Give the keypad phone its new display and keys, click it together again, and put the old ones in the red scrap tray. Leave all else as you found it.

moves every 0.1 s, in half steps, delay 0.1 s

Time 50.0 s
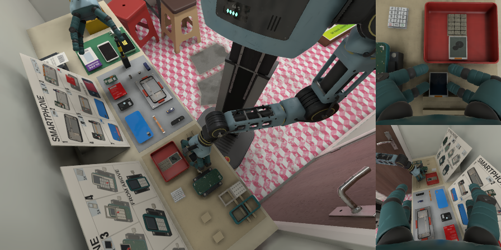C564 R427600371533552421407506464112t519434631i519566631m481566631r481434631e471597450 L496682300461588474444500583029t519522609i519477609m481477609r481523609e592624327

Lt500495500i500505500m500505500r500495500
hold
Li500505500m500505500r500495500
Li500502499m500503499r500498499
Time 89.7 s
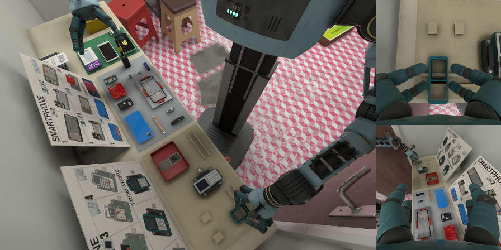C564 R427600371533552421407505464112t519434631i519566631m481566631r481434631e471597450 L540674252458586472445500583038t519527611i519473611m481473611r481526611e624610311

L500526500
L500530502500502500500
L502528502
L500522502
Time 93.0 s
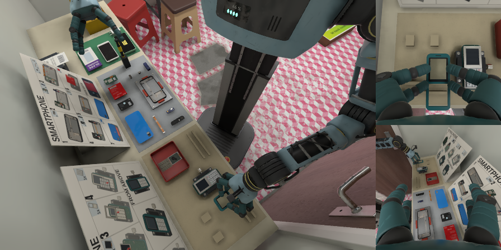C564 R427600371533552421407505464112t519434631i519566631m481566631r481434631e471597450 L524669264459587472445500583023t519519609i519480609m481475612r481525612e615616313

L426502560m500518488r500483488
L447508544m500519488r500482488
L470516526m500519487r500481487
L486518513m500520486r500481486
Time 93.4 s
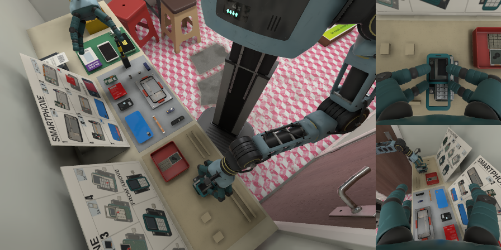C564 R427600371533552421407506464112t519434631i519566631m481566631r481434631e471597450 L510670274459587472445500583023t519519609i519480609m481475612r481525612e604620317

L497514505m500520485r500480485
L500508502m500521484r500479484
Lm500522484
Lm500522483r500478483
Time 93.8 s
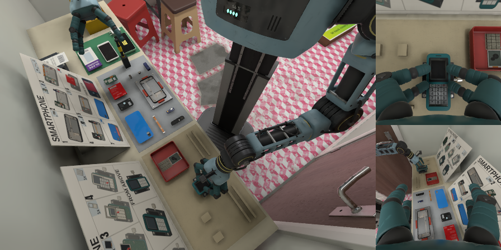C564 R427600371533552421407505464112t519434631i519566631m481566631r481434631e471597450 L508672276459587472445500583023t519519609i519480609m481475612r481525612e602621318

Lm500523482r500477482
Lm500523481r500477481
Lm500524480r500476480
hold
Lm500525479r500475479
Lr500474479
hold
Lm500526478r500473478
hold
Lm500527478r500472478
Lr500472477
Lr500471477
Lm500528477
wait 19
L504502501
L506506501
L506508501
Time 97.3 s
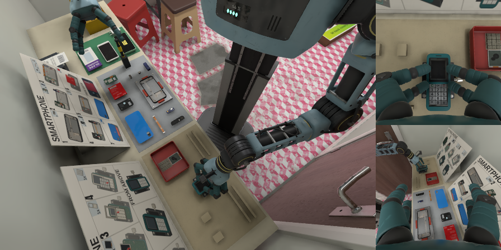C564 R427600371533552421407506464112t519434631i519566631m481566631r481434631e471597450 L508673276459587472445500583023t519519609i519480609m481475612r481525612e602621318

L504510499
L502508498500498500500
L501506496
L506502497500500500500
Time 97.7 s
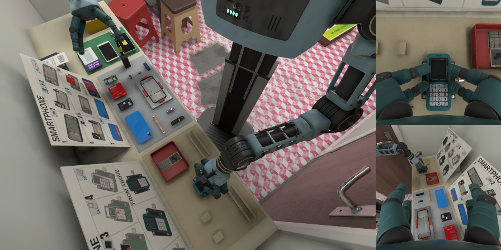C564 R427600371533552421407506464112t519434631i519566631m481566631r481434631e471597450 L508674276459587472445500583023t519519609i519480609m481475612r481525612e602621318

L508500501500504500500
L507502505500500500500
L503502506500496500500
L499502504500498500500
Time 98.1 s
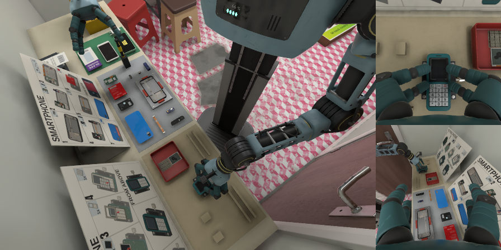C564 R427600371533552421407506464112t519434631i519566631m481566631r481434631e471597450 L508675276459587473445500584023t519519609i519480609m481476612r481525612e603621318

L496500503500504500500
L500500500500504500500
L504502497500500500500
L504504497
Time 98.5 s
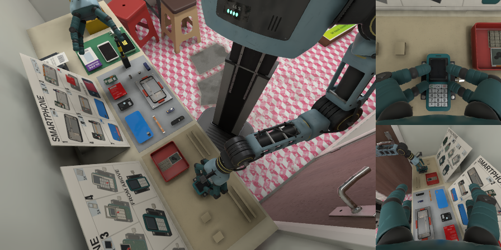C564 R427600371533552421407505464112t519434631i519566631m481566631r481434631e471597450 L508675276459587473445500584023t519519609i519480609m481475612r481525612e602621318

L504508499
L504512501
L504518501
L504522501
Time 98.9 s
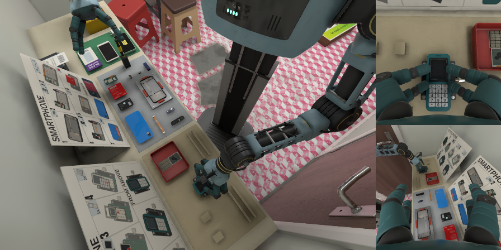C564 R427600371533552421407505464112t519434631i519566631m481566631r481434631e471597450 L508675276459587472445500583023t519519609i519480609m481475612r481525612e602621318

L502524500
hold
L504522499
L504514499m500529477
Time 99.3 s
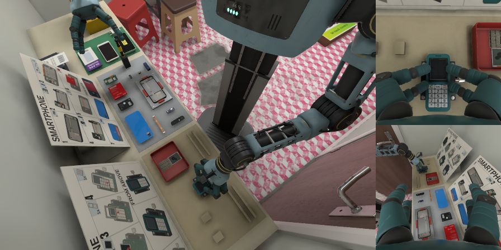C564 R427600372533552421407505464112t519434631i519566631m481566631r481434631e471597450 L508675276459587472445500583023t519519609i519480609m481475611r481525611e601621318

L504506499
L504500499
L504496499
L504494499
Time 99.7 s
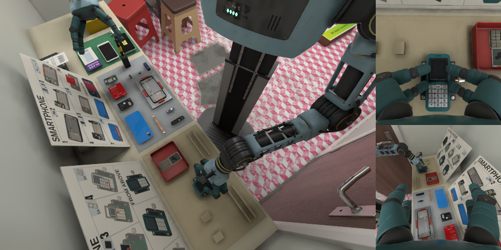C564 R427600371533552421407506464112t519434631i519566631m481566631r481434631e471597450 L508675276459587473445500583023t519519609i519480609m481475611r481525611e602621318

L504494499498500502500
hold
hold
hold
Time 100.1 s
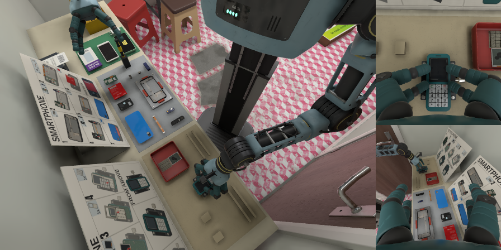C564 R427600371533552421407506464112t519434631i519566631m481566631r481434631e471597450 L508675276459587472445500583023t519519609i519480609m481475612r481525612e602621319

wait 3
L502498502t500509504i500491504m500524484r500476484
Lt500520515i500478518m500519507r500480507
L504498501t500525521i500473522m500511519r500489519
L504500501m500506520r500494520
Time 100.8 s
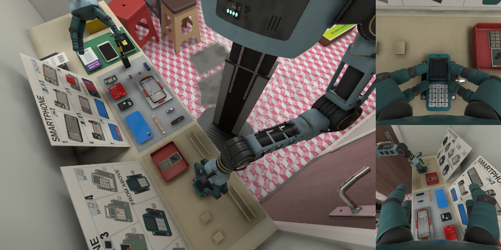C564 R427600371533552421407505464112t519434631i519566631m481566631r481434631e471597450 L508675276458587472444500583039t519528615i519473615m481476614r481525614e602621319

L499510496i500488507m500501514r500499514
L497518494t500505502m500494509r500506509
L497520492m500489506r500513506
L497520494t500502500m500483503r500519504
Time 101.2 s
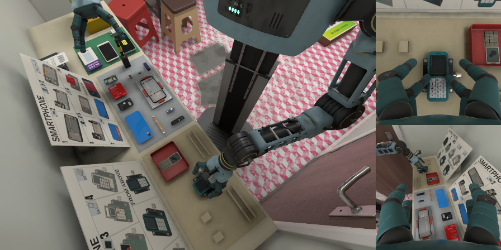C564 R428600372533552421407505464112t519434631i519566631m481566631r481434631e471597450 L510671277459587472445501583079t519547631i519452631m481477634r481521633e603621319

L497518494m500478501r500524501e506500497
L499516496m500473499r500529499
L500510498m500470497r500532497
L502486500m500484495r500517495
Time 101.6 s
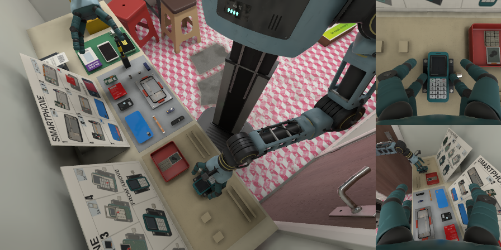C564 R427600371533552421407505464112t519434631i519566631m481566631r481434631e471597450 L509672277459587473445500583081t519549631i519451631m481462636r481538636e603621318

L507466503497500507500m500495496r500504496
L509450504492500512500m500501498r500497498
L509432504489500518500m500503499
L509422504486500521500
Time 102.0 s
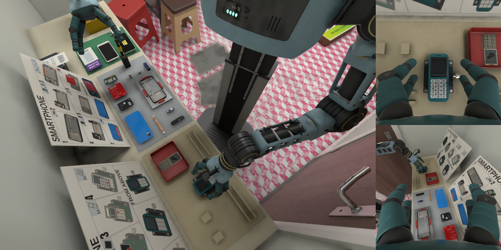C564 R427600371533552421407506464112t519434631i519566631m481566631r481434631e471597450 L510668277457585471444500583081t519549631i519451631m481449632r481551631e606621318

L509430504487500519500
L507448503490500514500r500499500
L504468501496500509500
L502484500
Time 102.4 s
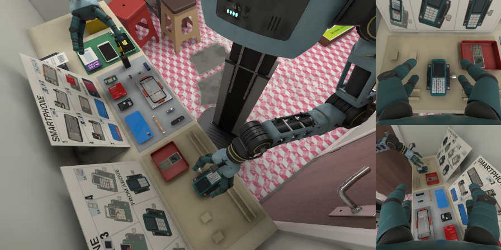C564 R427600371533552421407506464112t519434631i519566631m481566631r481434631e471597450 L511656277448578465445500583081t519549631i519451631m481451631r481549631e611620321

L502492500
hold
hold
hold
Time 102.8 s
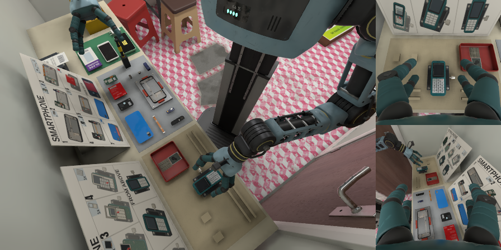C564 R427600371533552421407506464112t519434631i519566631m481566631r481434631e471597450 L511654277447577465444500583081t519549631i519451631m481451631r481549631e612619321

hold
hold
hold
hold
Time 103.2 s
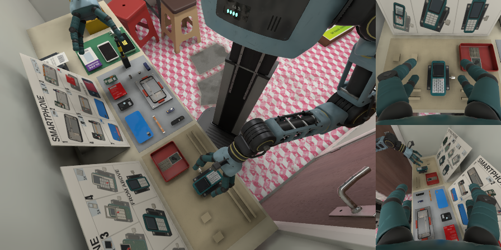C564 R427600371533552421407505464112t519434631i519566631m481566631r481434631e471597450 L511654277447577465444500583081t519549631i519451631m481451631r481549631e612619321

hold
hold
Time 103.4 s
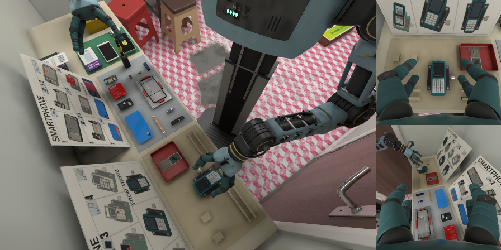C564 R427600371533552421407506464112t519434631i519566631m481566631r481434631e471597450 L511654277447577465444500583081t519549631i519451631m481451631r481549631e612619321

hold
hold
hold
hold
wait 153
done
